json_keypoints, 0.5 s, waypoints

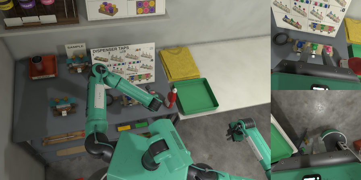R 451 -479 167, -1 1 -100, -95 -30 0, 17. L 565 112 186, 63 36 -69, 50 -87 0, 40. Base. Camera -205 86 1453, 53 6 -85, 28 -96 10
{"right": {"points": [452.0, -479.3, 287.2, 469.1, -473.2, 167.1, 433.7, -484.2, 167.3]}, "left": {"points": [489.9, 68.7, 268.6, 580.2, 85.8, 185.8, 550.1, 138.2, 185.8]}, "base": [0.0, 0.0, 0.000]}

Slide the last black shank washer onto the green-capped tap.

{"right": {"points": [452.2, -479.0, 287.0, 469.3, -473.0, 166.9, 433.9, -484.0, 167.1]}, "left": {"points": [499.2, 73.5, 280.9, 589.3, 90.5, 197.8, 559.1, 142.9, 197.8]}, "base": [0.1, 0.2, 0.000]}
